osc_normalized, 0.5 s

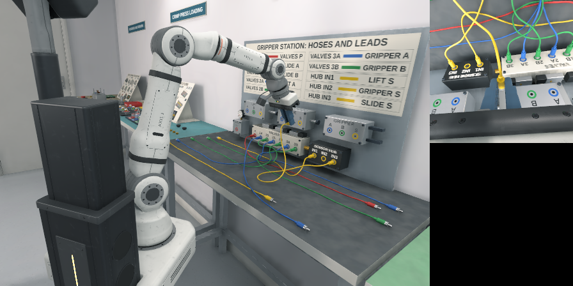R 507 -358 194, 38 -31 -87, 63 78 -1, 11. Base. Camera -528 -422 408, 90 32 -30, 34 -94 2

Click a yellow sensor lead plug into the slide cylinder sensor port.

[0.192, -0.063, -0.054, 0.003, -0.002, 0.066, 1.00, 0.000, 0.000, 0.000]
